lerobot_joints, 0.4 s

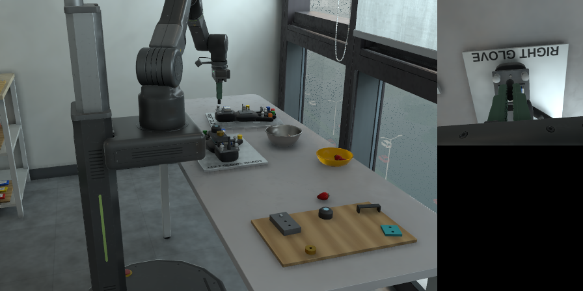R joints -62 58 75 0 47 69, 385 473 123, 0 0 -100, 13 99 0, 7. Torso joints 525. Base. Camera -165 -1411 637, 26 90 -35, 96 -28 0
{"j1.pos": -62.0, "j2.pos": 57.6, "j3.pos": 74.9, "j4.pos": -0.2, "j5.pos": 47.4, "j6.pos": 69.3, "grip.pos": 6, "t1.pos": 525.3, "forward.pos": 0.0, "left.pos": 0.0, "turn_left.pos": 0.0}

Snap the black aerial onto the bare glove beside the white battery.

{"j1.pos": -62.1, "j2.pos": 58.4, "j3.pos": 74.3, "j4.pos": 0.1, "j5.pos": 47.5, "j6.pos": 69.8, "grip.pos": 0, "t1.pos": 525.3, "forward.pos": 0.1, "left.pos": -0.1, "turn_left.pos": 0.0}
